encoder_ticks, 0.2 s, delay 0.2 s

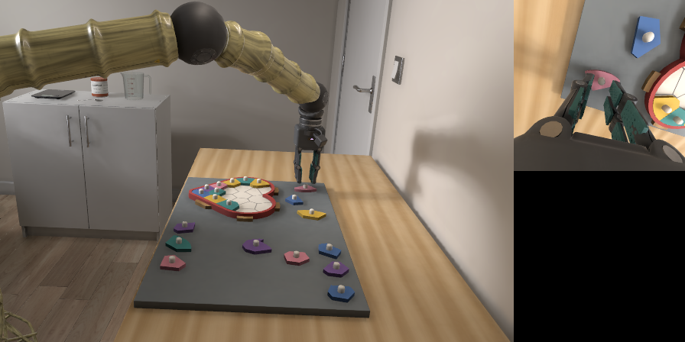R joints 105 19 44 56 -52 -66 -38, 983 -219 860, 0 1 -100, -88 48 1, 30. Torso joints 614. Base. Camera 163 -1203 1310, 52 79 -33, 84 -54 4
3239,2268,2546,2690,1452,1294,1610,30,614,0,0,2048

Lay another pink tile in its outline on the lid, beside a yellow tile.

3234,2268,2543,2692,1452,1302,1611,30,614,0,0,2048
